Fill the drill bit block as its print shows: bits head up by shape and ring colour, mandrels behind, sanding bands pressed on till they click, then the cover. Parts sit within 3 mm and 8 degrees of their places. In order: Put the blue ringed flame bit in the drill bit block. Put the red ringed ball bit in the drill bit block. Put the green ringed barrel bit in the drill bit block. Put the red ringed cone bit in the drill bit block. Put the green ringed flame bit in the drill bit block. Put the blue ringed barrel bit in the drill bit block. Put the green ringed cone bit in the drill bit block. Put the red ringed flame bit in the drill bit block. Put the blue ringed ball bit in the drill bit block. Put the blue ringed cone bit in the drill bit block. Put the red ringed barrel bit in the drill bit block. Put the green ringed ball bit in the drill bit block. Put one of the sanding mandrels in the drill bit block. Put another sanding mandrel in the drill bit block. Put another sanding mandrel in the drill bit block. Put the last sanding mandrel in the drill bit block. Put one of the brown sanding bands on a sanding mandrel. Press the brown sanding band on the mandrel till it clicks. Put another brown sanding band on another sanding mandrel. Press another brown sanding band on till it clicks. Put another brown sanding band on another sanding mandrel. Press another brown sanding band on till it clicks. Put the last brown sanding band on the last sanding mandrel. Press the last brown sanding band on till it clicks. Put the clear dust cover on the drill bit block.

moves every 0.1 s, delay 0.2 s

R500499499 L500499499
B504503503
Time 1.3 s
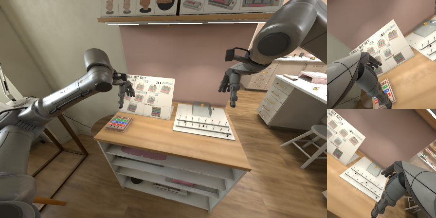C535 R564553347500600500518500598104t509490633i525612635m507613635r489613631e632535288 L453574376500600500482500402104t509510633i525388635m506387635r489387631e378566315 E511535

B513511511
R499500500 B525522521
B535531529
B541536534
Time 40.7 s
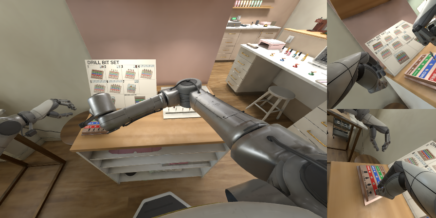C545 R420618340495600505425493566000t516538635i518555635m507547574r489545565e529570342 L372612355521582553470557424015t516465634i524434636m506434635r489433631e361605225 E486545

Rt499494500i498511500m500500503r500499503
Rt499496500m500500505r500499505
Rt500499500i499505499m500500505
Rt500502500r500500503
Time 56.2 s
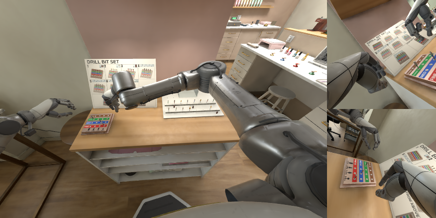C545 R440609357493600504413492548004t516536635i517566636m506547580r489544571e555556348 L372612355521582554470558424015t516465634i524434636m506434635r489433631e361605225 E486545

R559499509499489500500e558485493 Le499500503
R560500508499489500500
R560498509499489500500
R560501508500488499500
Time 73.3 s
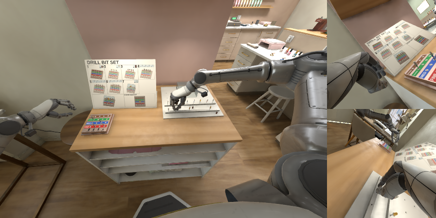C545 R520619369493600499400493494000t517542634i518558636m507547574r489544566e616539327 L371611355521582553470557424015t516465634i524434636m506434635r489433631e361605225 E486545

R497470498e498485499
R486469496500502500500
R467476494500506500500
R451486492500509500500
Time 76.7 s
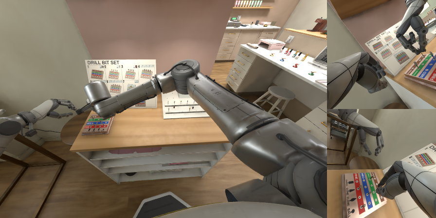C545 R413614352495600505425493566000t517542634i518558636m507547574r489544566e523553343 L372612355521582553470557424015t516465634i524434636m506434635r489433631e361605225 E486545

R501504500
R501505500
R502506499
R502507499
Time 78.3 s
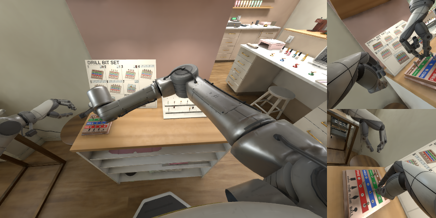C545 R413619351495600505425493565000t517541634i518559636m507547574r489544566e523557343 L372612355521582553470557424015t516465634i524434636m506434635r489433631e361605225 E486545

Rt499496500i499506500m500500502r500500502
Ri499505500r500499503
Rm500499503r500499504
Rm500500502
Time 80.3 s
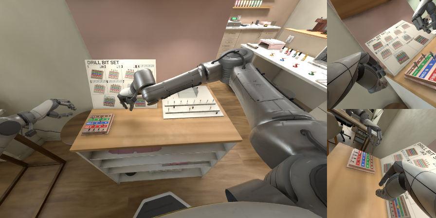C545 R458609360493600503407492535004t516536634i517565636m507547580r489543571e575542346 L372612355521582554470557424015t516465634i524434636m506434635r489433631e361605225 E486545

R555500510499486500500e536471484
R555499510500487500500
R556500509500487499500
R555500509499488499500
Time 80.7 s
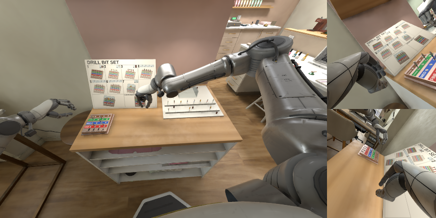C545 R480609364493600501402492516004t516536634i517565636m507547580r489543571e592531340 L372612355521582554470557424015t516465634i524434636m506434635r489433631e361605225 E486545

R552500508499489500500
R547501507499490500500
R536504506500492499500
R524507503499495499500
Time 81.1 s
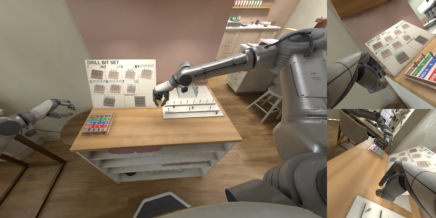C545 R501609368492600500400492500004t516536634i517565636m507547580r489543571e605531333 L371612355521582554470557424015t516465634i524434636m506434635r489433631e361605225 E486545

R512505502
hold
hold
hold
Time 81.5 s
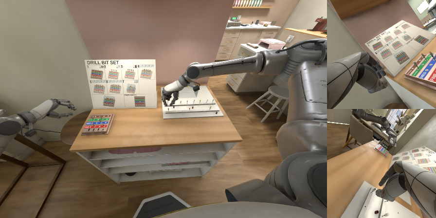C545 R509611369493600499400493494004t516536634i517565636m507547580r489543571e609534331 L371612355521582553470557424015t516465634i524434636m506434635r489433631e361605225 E486545

hold
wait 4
R500506496t500498500i500501499
R499512494
R499515494i500501500e497506503
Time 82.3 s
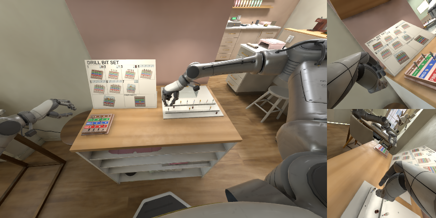C545 R509612369493600499400493494004t516536634i517565636m507547580r489543571e609534331 L371612355521582553470557424015t516465634i524434636m506434635r489433631e361605225 E486545

R500514496e496503503
R500508498e496503503
hold
R501499499
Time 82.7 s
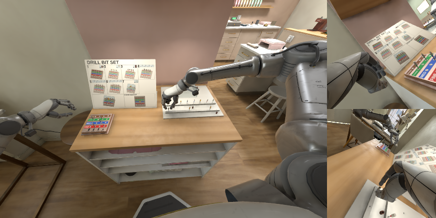C545 R509617367493600499400493494006t516535634i517566636m507547580r489543571e608535332 L371611355521582553470557424015t516465634i524434636m506434635r489433631e361604225 E486545

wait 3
Rt501504500i500496500
Rt501505500i500495500
Rt501505500i501494500
Rt501504500i501494500
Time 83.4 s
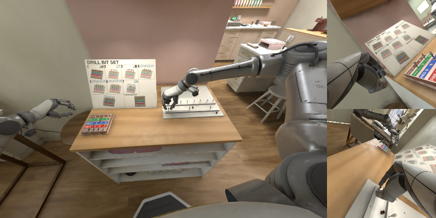C545 R509617368493600499400493494003t516537634i517564636m507547580r489543571e608535332 L371611355521582553470557424015t516465634i524434636m506434635r489433631e361604225 E486545

Rt501504500i501494500
Rt500501499i500498499
Rt500504499i500495498m500500498r500500498
Rt500504498i500496497m500500496r500500497
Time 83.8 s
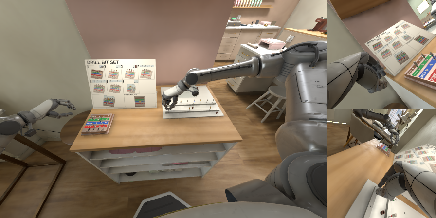C545 R509617368493600499400493494000t517540635i518560637m507547580r489543571e608535332 L371611355521582553470557424015t516465634i524434636m506434635r489433631e361605225 E486545

Rt501508498i501496498r500500497
Rm500500497r500501497
hold
hold
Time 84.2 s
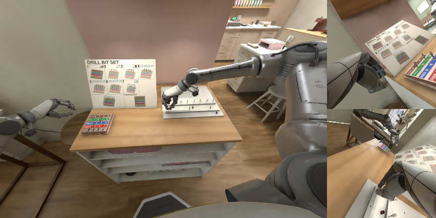C545 R509617368493600499400493494000t517540634i518559636m507547576r489544568e608535332 L371611355521582553470557424015t516465634i524434636m506434635r489433631e361604225 E486545

R501493499
R500486499m500500499r500500499
R500477499
R496473498
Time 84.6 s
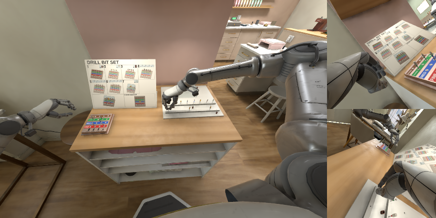C545 R509615368493600499400493494000t517541634i518559636m507548575r489544566e608534331 L371611355521582553470557424015t516465634i524434636m506434635r489433631e361604225 E486545

R482473495500503500500
R466477492500506500500e477481510
R453486489500508500500
R448494489501510500500
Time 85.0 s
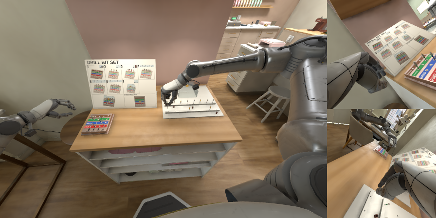C545 R504605367493600499400493497000t517541634i518559636m507548574r489544566e604528332 L371611355521582553470557424015t516465634i524434636m506434635r489433631e360604225 E486545

R446499487501511500500
R446500487500511501500
R447500486500512501500
R447500487501513501500
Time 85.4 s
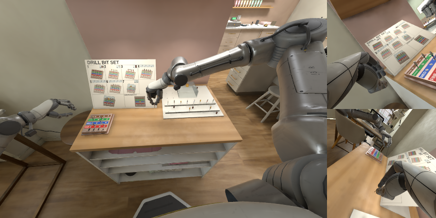C545 R483603362494600500401494510000t517541634i518559636m507548574r489544565e588524339 L372612355521582553470557424015t516465634i524434636m506434635r489433631e361605225 E486545

R447500488501513501500
R447500488501513501500
R447499488501513501500e450520511
R446499488501513501500e447518508
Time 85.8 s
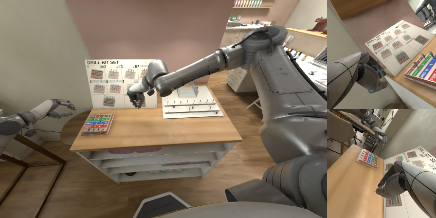C545 R460603357495600501404494528000t517541634i518559636m507548574r489544565e571532346 L372612355521582553470557424015t516465634i524434636m506434635r489433631e361605225 E486545

R446499488501513501500e444515504
R447500487501513501500e443513500
R447500488501512501500e442512496
R446499488501512501500e441510492
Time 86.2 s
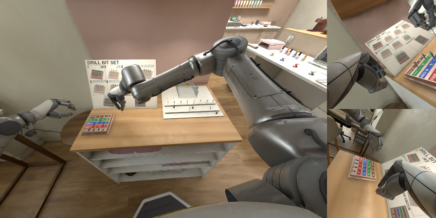C545 R438603353495600503411494545000t517541634i518559636m507548574r489544565e548537348 L372612355521582553470557424015t516465634i524434636m506434635r489433631e361605225 E486545

R447499488500511501500e439507487
R448500488501511501500e440507483
R452507489501510501500e445511481
R459514490501508501500e452517481
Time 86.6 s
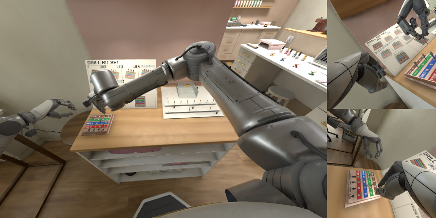C545 R416603348495600503419494558000t517541634i518559636m507548574r489544565e524539343 L372612355521582553470557424015t516465634i524434636m506434635r489433631e361605225 E486545

R474520494
R489520497
R499513500
hold
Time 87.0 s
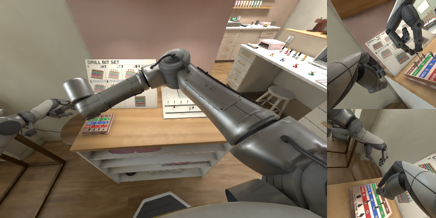C545 R401610345495600504425494565000t517541634i518559636m507548574r489544565e511546338 L372612356521582553470557424015t516465634i524434636m506434635r489433631e362605225 E486545

R501500499
hold
hold
hold
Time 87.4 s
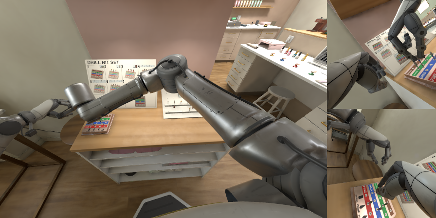C545 R401612345495600505425493565000t517541634i518559636m507548574r489544565e511547337 L372612355521582553470557424015t516465634i524434636m506434635r489433631e361605225 E486545

hold
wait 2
R502500498
R503502497
R503503498
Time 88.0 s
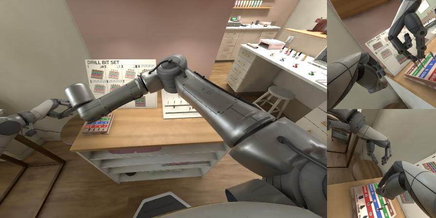C545 R401612345495600505425493565000t517541634i518559636m507548574r489544565e511547337 L372612355521582553470557424015t516465634i524434636m506434635r489433631e361605225 E486545

R502504499
R501505499
R501506499
R501507500
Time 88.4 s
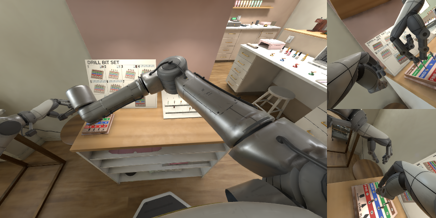C545 R401614344495600505425493565000t517541634i518559636m507548574r489544565e511549338 L372612355521582553470557424015t516465634i524434636m506434635r489433631e361605225 E486545

R501507500
R501504500
hold
hold
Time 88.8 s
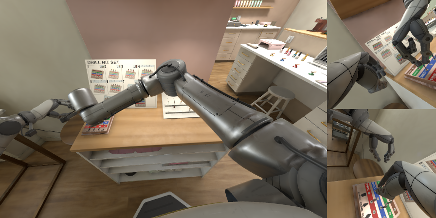C545 R401617344495600505425493565000t517541634i518559636m507548574r489544565e511551337 L372612355521582553470557424015t516465634i524434636m506434635r489433631e361605225 E486545

hold
hold
hold
R502498500
hold
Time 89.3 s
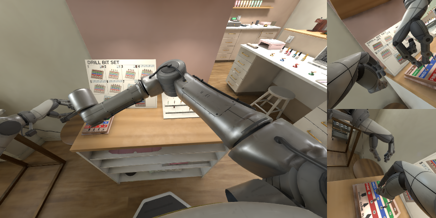C545 R401617344495600505425493565000t517541634i518559636m507548574r489544565e511551337 L372612355521582553470557424015t516465634i524434636m506434635r489433631e361605225 E486545

hold
hold
Rt500503499i500497499
Rt500499500i500499500
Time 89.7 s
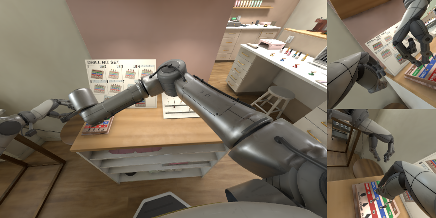C545 R401617345495600505425493565000t517541634i518559636m507548574r489544565e511551337 L372612355521582553470557424015t516465634i524434636m506434635r489433631e361605225 E486545

Ri500501500
hold
Rt500499500i500501500
Ri500501500
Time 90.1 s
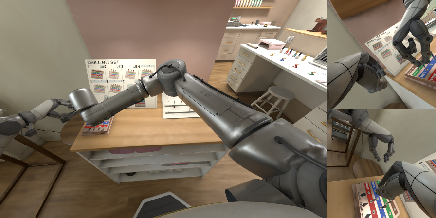C545 R401617345495600505425493565000t517539634i518560636m507548574r489544565e511551337 L372612355521582553470557424015t516465634i524434636m506434635r489433631e361605225 E486545

Rt500496500i500504500
Ri499505500m500500501r500500501
Rt500499500m500500502r500499503
Rm500499504r500499504
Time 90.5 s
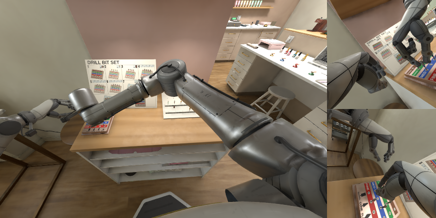C545 R401617345495600505425493565002t516537634i518563636m507548574r489544566e511551337 L372612355521582553470557424015t516465634i524434636m506434635r489433631e361605225 E486545

Rm500499504r500499504
Rm500500502
R502493499i500499499m500500502
R502484499
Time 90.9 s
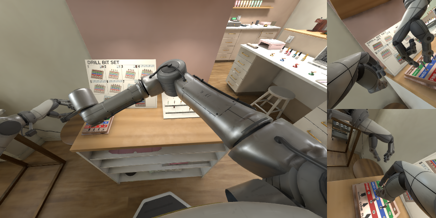C545 R401617345495600505425493565003t516536634i517566636m507547579r489543570e511551337 L372612355521582553470557424015t516465634i524434636m506434635r489433631e361605225 E486545

R512479502500499500500e510484505
R529481506500497500500e526483512
R545486510500496500500r500500501e543488518
R553492512499495500500e550492518
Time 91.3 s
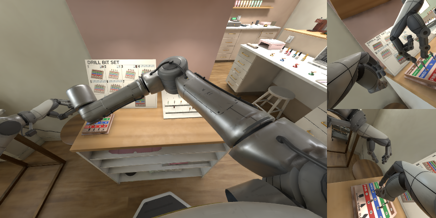C545 R404611345495600505424493565003t516536634i517564635m507547580r489543571e517545340 L372612355521582554470557424015t516465634i524434636m506434635r489433631e362605225 E486545

R556497513499494500500
R557500513500494499500
R557500513500494499500
R558500513499493499500e556493505
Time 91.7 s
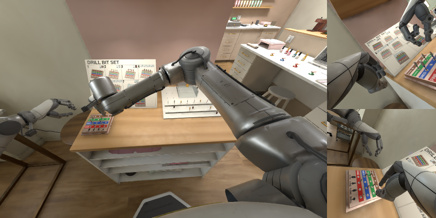C545 R425608350494600504420492559003t516536634i517564635m507547580r489543572e539543347 L372611355521582553470557424015t516465634i524434636m506434635r489433631e361605225 E486545

R558500514499493499500e556490501
R558500514499493500500e558492498
R557500513499493500500e555490494
R558499513500492500500
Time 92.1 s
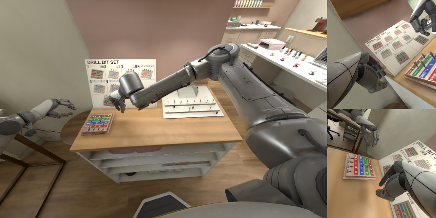C545 R448608356494600504414493551003t516536634i517564635m507547580r489543572e563540348 L372611355521582554470557424015t516465634i524434636m506434635r489433631e361604225 E486545

R558500513500492499500
R557499513499493499500
R557500513499493499500
R557499513500492500500e540477480
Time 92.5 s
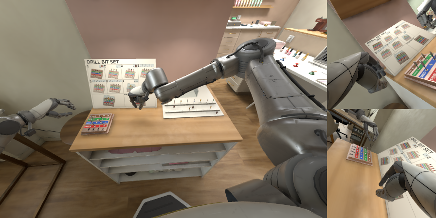C545 R471608362493600503409493542003t516536634i517564635m507547580r489543572e586535343 L372611355521582554470557424015t516465634i524434636m506434635r489433631e361604225 E486545

R557499513500492500500
R557499513499492500500
R557500514499493499500
R556499515500493499500
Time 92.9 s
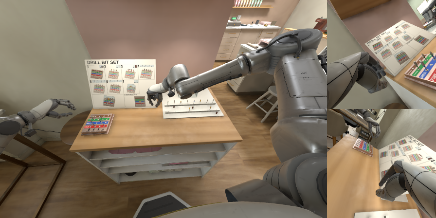C545 R494609368493600503405492531003t516536634i517564635m507547580r489543572e601526334 L371612355521582554470557424015t516465634i524434636m506434635r489433631e361605225 E486545

R556500514500493499500
R555499512500492499500
R556500511499492499500
R556499512499492499500
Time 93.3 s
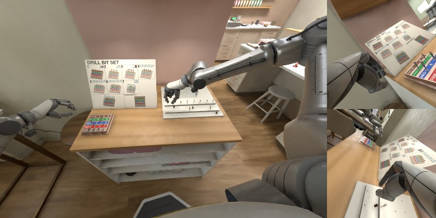C545 R517609374492600502403492522003t516536634i517564635m507547580r489543572e613521325 L372612355521582554470557424015t516465634i524434636m506434635r489433631e361605225 E486545

R557499512499492499500e521516486
R556499512499492499500e516511488
R556500513499493499500e512511491
R556500513499493499500e509510493
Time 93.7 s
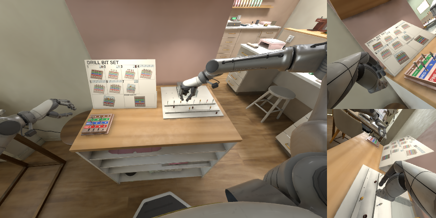C545 R540608379492600501401492511003t516536634i517564635m507547580r489543572e623528317 L371611355521582553470557424015t516465634i524434636m506434635r489433631e360605225 E486545

R556500513499493499500e507509494
R556499513500494499500e504509499
R555500513500494499500e502510501
R553500512499495500500e499510504
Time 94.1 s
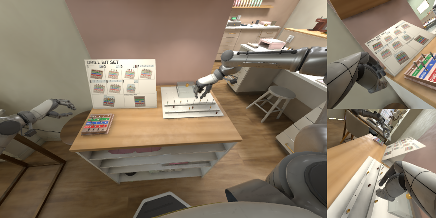C545 R562608385493600501400492501003t516536634i517564635m507547580r489543572e627531314 L371611355521582553470557424015t516465634i524434636m506434635r489433631e360605225 E486545

R544503509499496500500e497510507
R530505506499497499500e495508509
R516505503
R507503501500499499500
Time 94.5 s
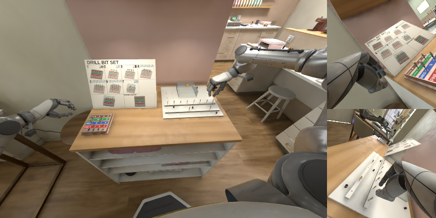C545 R582609390492600500400492495003t516536634i517564635m507547580r489543572e627534314 L371611355521582553470557424015t516465634i524434636m506434635r489433631e360604225 E486545

hold
hold
hold
R499499499
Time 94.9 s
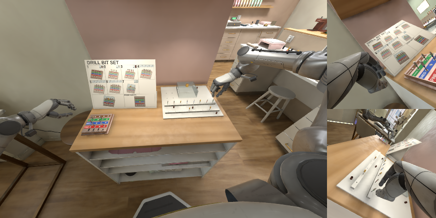C545 R585611390493600500400493494003t516536634i517564635m507547580r489543572e627535315 L371612355521582553470557424015t516465634i524434636m506434635r489433631e360605225 E486545

hold
R498499499
R498499499
hold
hold
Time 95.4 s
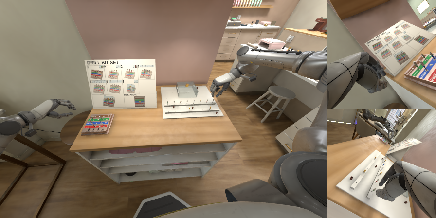C545 R585611390493600499400493494003t516536634i517564635m507547580r489543572e627535315 L371612355521582553470557424015t516465634i524434636m506434635r489433631e360605225 E486545

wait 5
R499506497t500498500i500502500
R498513495
R498516496
R499515497
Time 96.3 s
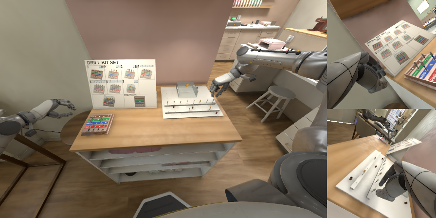C545 R585613390493600499400493494004t516536634i517565635m507547580r489543572e627536315 L371612355521582553470557424015t516465634i524434636m506434635r489433631e360605225 E486545

R500509498
hold
hold
hold
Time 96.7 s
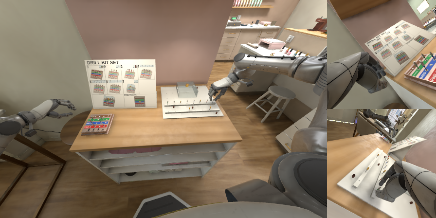C545 R584618389493600499400493494006t516535634i517566635m507547580r489543572e627538315 L371612355521582553470557424015t516465634i524434636m506434635r489433631e360605225 E486545

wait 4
Rt501504500i500498500
Rt501506500i500497500
Ri500497500
Rt501505500i500497500
Rt501504500i501496500
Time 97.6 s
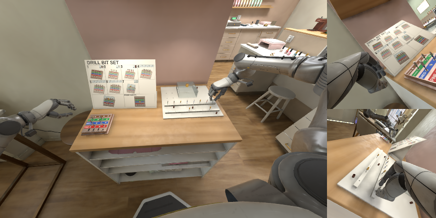C545 R584618389493600499400493494000t517539634i517564635m507547580r489543572e627538315 L371612355521582553470557424015t516465634i524434636m506434635r489433631e360605225 E486545

Rt501504500
Rt500499500i500496501
Rt500503499i500498500
Rt500505498i500496498m500500497r500501497
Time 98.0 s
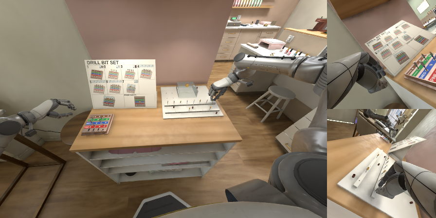C545 R584618389493600500400493494000t517542635i518561636m507547580r489543572e627538315 L371612355521582553470557424015t516465634i524434636m506434635r489433631e360605225 E486545

Rt501507498i501495497r500500497
Rt501509498i501494497m500500496r500500497
Rt501508499m500500497r500500497
Rt501507499m500500497
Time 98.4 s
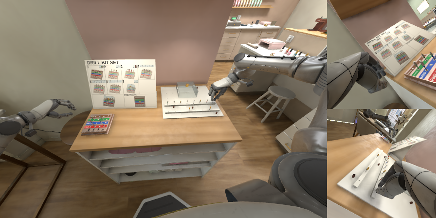C545 R584618389493600499400493494000t517543634i517560636m507547578r489543569e627538315 L371612355521582553470557424015t516465634i524434636m506434635r489433631e360605225 E486545

hold
hold
R500493499
R500485499t500506498r500501499
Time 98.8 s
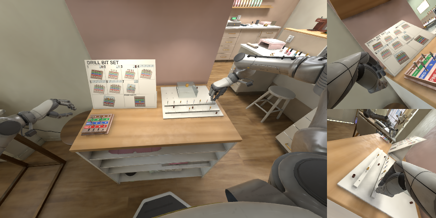C545 R584618389493600499400493494000t517544635i517560636m507547574r489544566e627538315 L371612355521582553470557424015t516465634i524434636m506434635r489433631e360605225 E486545

R498474498
R493467497e500486496
R476471494500502500500e499484496
R458480490500504500500e498487499
